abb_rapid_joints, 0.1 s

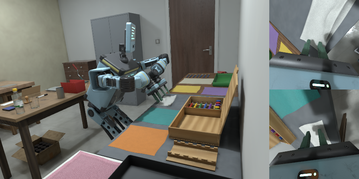R joints 127 31 -96 129 -124 90 23, 485 -88 35, 54 0 -84, -82 23 -52, 26. L joints 140 31 -110 131 -122 80 30, 482 106 34, 55 0 -84, -81 -24 -53, 26. Torso joints 277. Base. Camera 965 -1391 495, -46 85 -25, 89 45 -9
T_ROB_R: MoveAbsJ [126.9,30.7,-96.1,128.8,-124.2,89.9,22.6], vmax, fine, tool0;
T_ROB_R: g_MoveTo 26.1;
T_ROB_L: MoveAbsJ [139.9,31.4,-109.9,131.5,-121.9,79.6,29.8], vmax, fine, tool0;
T_ROB_L: g_MoveTo 26.2;
Set_torso [276.5];
Set_base [0.0,0.0,0.0];

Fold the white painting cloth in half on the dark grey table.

T_ROB_R: MoveAbsJ [128.1,31.2,-93.7,125.3,-118.4,88.9,18.3], vmax, fine, tool0;
T_ROB_L: MoveAbsJ [141.3,32.0,-107.8,128.0,-115.3,78.4,24.3], vmax, fine, tool0;
